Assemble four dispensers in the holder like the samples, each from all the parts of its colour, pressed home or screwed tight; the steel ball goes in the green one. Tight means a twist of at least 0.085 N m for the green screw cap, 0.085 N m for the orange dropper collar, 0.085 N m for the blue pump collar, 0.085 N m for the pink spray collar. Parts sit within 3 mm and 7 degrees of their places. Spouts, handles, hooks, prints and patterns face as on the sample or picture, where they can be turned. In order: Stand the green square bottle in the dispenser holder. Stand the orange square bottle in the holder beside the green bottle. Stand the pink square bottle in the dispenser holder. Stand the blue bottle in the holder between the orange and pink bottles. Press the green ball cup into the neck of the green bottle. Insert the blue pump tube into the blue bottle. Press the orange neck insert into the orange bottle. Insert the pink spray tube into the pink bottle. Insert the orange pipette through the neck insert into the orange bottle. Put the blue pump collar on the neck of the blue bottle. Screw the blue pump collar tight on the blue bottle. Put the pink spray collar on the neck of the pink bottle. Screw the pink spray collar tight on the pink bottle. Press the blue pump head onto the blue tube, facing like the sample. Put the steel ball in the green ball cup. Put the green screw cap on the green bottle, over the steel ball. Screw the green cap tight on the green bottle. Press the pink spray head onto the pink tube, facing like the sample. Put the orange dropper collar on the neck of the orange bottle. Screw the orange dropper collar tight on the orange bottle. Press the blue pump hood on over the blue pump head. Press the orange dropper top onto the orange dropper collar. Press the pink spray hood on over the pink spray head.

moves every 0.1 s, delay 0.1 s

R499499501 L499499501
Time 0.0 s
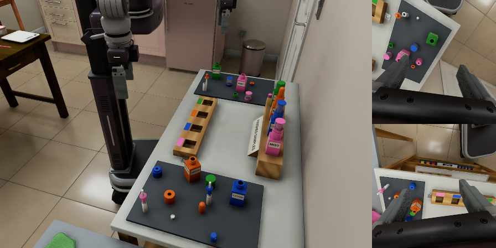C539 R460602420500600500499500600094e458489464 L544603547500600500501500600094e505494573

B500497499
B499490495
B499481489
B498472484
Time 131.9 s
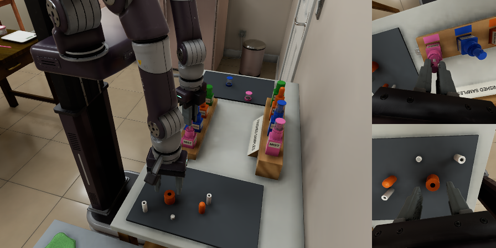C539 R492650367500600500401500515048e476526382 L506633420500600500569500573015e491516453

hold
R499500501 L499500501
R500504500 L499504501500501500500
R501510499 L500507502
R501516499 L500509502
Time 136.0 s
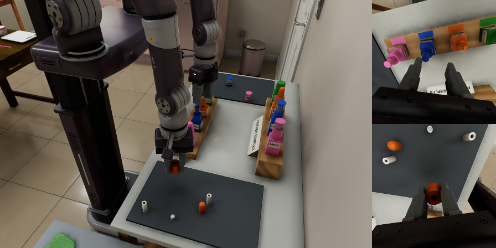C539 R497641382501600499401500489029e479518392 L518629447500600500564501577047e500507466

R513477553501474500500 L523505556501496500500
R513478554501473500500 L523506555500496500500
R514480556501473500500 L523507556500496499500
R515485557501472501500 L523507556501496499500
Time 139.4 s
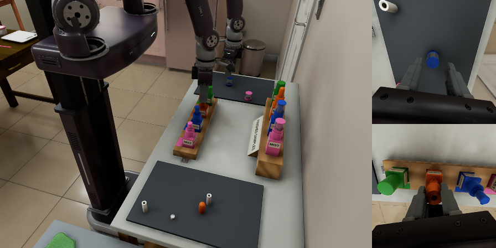C539 R520640463500600500495500400029e491519450 L554648527500600500547500588047e533524525

R499510500500508500500
R499503499500519500500
R498503499500534499500
R498503499500548500500
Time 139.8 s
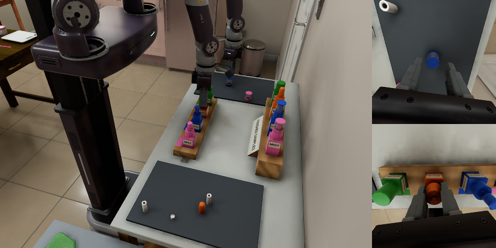C539 R520643463500600500482500402029e493523451 L554648527500600500547500588047e533524525

R498503499500555500500
R498503499499557500500
R498503499500557500500
R498503499500556500500
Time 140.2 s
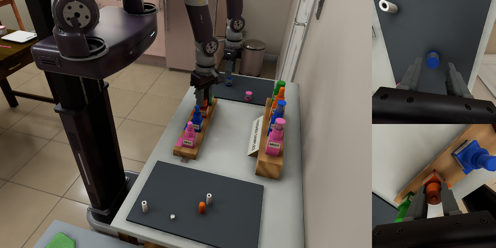C539 R520643463500600500417500444029e493523451 L554648527500600500547500588047e533524525

R498503499500557500500
R499503499499558500500
R499503499499557500500
R499503499500556500500
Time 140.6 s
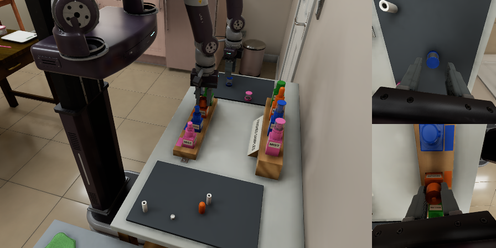C539 R520644463500600500404500527029e493523451 L554648527500600500547500588047e533524525

R499503499500557500500e498504499 Le501500500
R499502499500558500500
R499502499499558500500
R499502499499557500500
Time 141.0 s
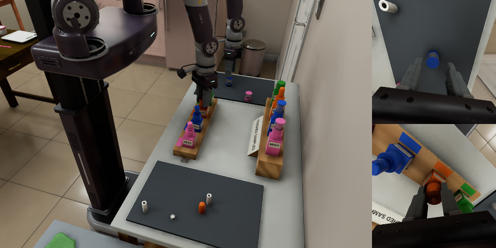C539 R520644463500600500459500591029e492523451 L554648527500600500547500588047e533524525

R499502499500556500500
R499502499500556500500
R499502499499557500500
R498502499499556500500
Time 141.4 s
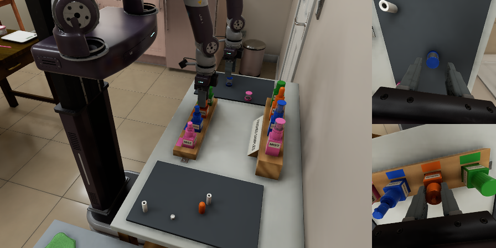C539 R520644463499600500543500590029e492523451 L554648527500600500547500588047e533524525

R498502498500550500500
R498502498500539500500
R498502498499524500500
R498502498499510500500
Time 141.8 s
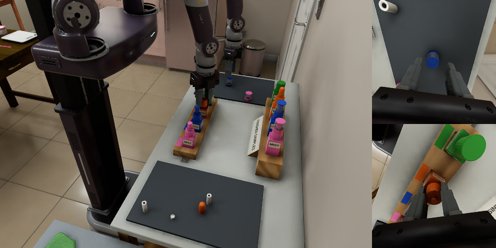C539 R520644463500600501592500539029e493523451 L554648527500600500547500588047e533524525

hold
hold
R498502498500500501513
hold
